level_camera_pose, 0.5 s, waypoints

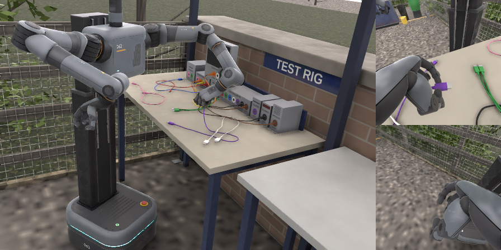R -353 576 1181, -21 88 -43, -73 15 67, 19, tips 17 22 108, 26 71 109, 6 44 75, -13 40 66. L 117 633 1670, -14 89 43, 88 -9 47, 3, tips 16 -32 107, 25 -58 110, 6 -45 64, -14 -43 56. Base. Camera 1568, 3 41 91, 100 -7 0
R412644545479588457427515567019t500500500i500500500m500500500r500500500 L529658668486589543588491547003t500500500i500500500m500500500r500500500 B500500500

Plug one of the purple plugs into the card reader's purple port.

Rr500501499 L552658670508589545600491500000t504478488i498521485
